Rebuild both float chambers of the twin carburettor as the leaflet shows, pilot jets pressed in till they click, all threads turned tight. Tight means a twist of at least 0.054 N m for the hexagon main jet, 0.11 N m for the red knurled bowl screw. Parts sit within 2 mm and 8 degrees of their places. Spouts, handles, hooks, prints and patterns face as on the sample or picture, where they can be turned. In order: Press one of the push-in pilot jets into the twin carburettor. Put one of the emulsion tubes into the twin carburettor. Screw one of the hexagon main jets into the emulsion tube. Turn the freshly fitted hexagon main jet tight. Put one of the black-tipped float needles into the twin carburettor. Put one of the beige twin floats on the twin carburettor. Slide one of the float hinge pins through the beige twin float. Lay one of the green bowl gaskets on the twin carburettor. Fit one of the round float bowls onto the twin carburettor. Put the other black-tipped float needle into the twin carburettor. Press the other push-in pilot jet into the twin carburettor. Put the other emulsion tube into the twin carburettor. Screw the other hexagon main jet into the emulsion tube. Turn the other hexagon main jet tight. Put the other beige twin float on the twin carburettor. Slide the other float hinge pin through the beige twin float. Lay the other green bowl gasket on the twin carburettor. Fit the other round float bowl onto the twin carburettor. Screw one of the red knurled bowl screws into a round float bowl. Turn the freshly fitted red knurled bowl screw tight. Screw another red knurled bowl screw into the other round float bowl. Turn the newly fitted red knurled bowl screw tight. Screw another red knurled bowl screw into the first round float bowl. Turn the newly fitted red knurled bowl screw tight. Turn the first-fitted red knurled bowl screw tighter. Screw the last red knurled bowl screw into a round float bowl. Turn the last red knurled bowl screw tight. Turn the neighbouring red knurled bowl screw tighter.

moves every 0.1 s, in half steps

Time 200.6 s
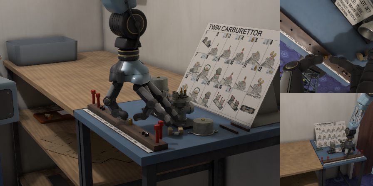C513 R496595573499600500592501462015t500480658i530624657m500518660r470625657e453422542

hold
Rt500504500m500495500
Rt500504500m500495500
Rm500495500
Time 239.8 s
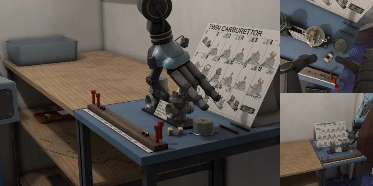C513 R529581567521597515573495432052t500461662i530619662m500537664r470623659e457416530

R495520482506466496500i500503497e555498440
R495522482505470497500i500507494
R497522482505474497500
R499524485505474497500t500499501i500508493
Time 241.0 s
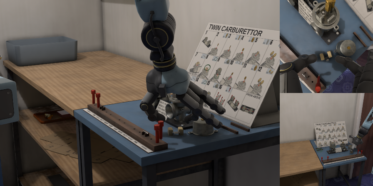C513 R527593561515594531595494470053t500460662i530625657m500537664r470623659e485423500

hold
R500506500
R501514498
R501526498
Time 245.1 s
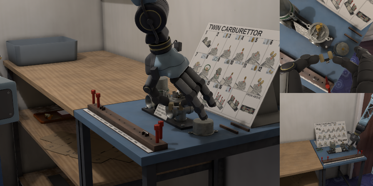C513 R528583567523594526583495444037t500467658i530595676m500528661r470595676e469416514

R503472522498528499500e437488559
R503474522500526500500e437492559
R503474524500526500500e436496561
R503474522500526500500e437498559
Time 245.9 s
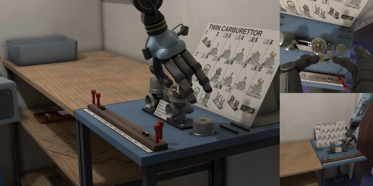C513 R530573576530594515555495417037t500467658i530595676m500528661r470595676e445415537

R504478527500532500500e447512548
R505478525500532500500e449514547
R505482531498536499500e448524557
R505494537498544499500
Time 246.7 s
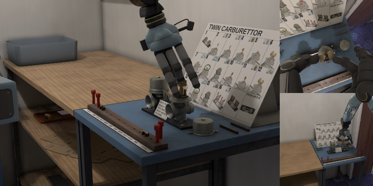C513 R532572587534594500512495401037t500467658i530595676m500528661r470595676e427427560

hold
R500502500
hold
hold
R503510499
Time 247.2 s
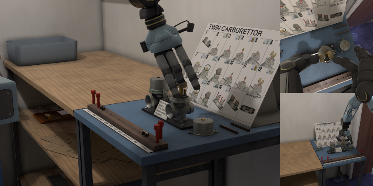C513 R532572587534594500512496401037t500467658i530595676m500528661r470595676e427428560

R504520499498502499500
R504526499
R500524500
R499518497
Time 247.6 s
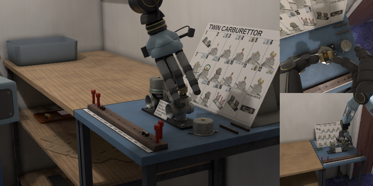C513 R533576587534594499511495401037t500467658i530595676m500528661r470595676e428431563

R501514498
R500512500
R500510500t500506498
hold
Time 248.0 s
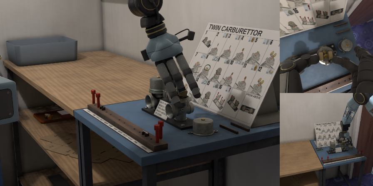C513 R533578586534594499511495401035t500468657i530595676m500527660r470595676e429432563

hold
hold
R500488500
R500474500
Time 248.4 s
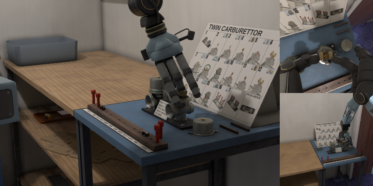C513 R532577586534594499511495401035t500468658i530595676m500527660r470595676e429431563

R499474502
R501488503
R501508503
R502518501
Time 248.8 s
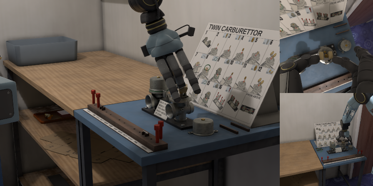C513 R533575587534594499511495401035t500469657i530595676m500527660r470595676e428430563

R500520500
R500522500
R500518500
R500518500
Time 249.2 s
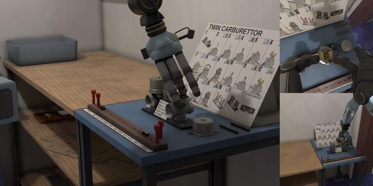C513 R532577587534594499511495401036t500468657i530595676m500528659r470595676e429431563

hold
hold
hold
hold
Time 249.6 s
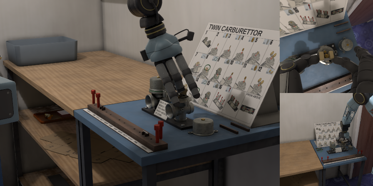C513 R532578587534594499511495401036t500468657i530595676m500528659r470595676e429432564

hold
R504488499
R504474499
R504474499
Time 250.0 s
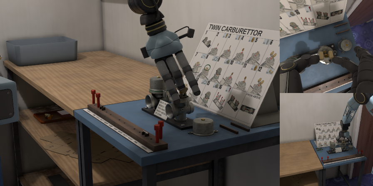C513 R533575587534594499511495401034t500469658i530595676m500527660r470595676e428431563

R502488501
R500508500
R500518500
R500520500
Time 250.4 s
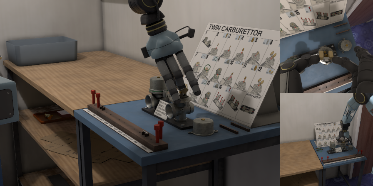C513 R533577587534594499511495401034t500469657i530595676m500527660r470595676e428431563

R500516500
R500516500
hold
R500508500t500505498m500492498
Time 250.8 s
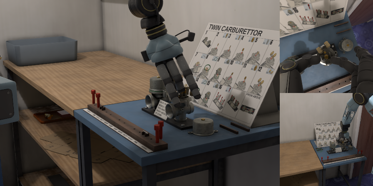C513 R533579587534594499511495401026t500472656i530595676m500521658r470595676e429432564

Rt500504500m500495499
Rt500498502i500530481m500502503r500530481
Rt500501502m500499503
Rt500504501m500498502
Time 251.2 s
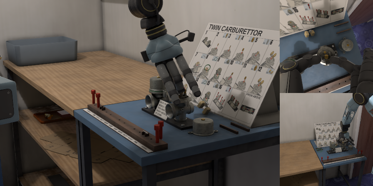C513 R533579587534594499511495401022t500473658i530621661m500519660r470621661e429432564

Rt500506500m500501500
R500500500t500506500
Rt500505500
Rt500504500
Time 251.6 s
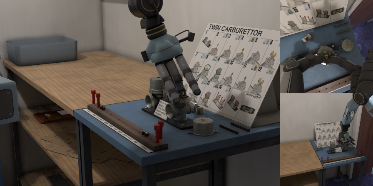C513 R533579587534594499511495401017t500480658i530624658m500520660r470624657e429432564

Rt500504500
Rt500504500
hold
Rt500503500
Rt500503500
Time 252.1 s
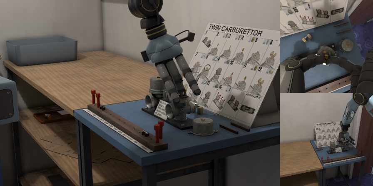C513 R533579587534594499511495401012t500485658i530624658m500520660r470624657e429432564

Rt500503500
Rt500499499m500498499r500499500
Rt500501498i500497502m500495498r500497503
Rt500502497i500493506m500493497r500493506
Ri500490508r500492506
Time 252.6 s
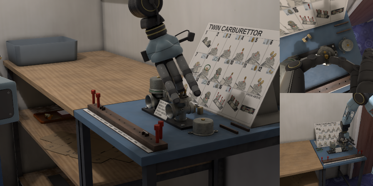C513 R533579587534594499511495401008t500485657i530617663m500516658r470620661e429432564

Rt500503498i500492506m500495498r500491507
Rt500504499i500494504r500493505
Rt500503499m500498500r500498501
Rt500501500i500503498m500499500r500502498
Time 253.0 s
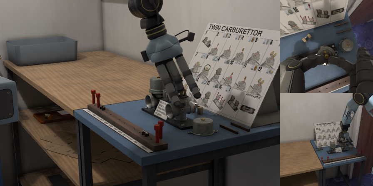C513 R532579587534594499511495401005t500486657i530605672m500514657r470606671e429432564

Rt500499500i500507496m500500499r500506496
Rm500501500r500508495
Rt500498500m500502500
hold
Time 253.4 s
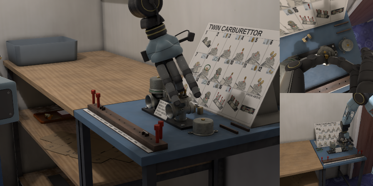C513 R533579587534594499511495401008t500484657i530612667m500515657r470611668e429432564

Rt500497500m500503500
Rt500495500m500504500
Ri500501500r500503498
Rt500495500i500506496m500503501r500508494
Rt500496500i500509493m500503502r500507495
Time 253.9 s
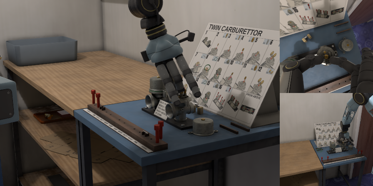C513 R533579587534594499511495401015t500480657i530613666m500519657r470612667e429432564

Ri500509493r500506495
Rt500498501i500507494m500502502r500506495
R500496500r500507494
R500492500
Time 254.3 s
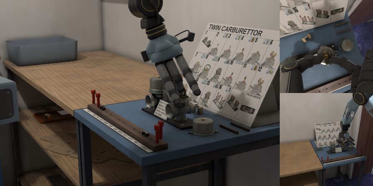C513 R533579587534594499511495401022t500476658i530623659m500522660r470622660e429432564

R500486500i500502498
R501480498
R501472498
R501464498i500502498
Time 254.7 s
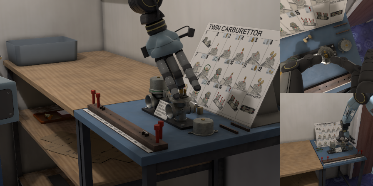C513 R533575586534594499511495401022t500476658i530623659m500522660r470624657e428430562

R500472500
Ri500503497
hold
hold
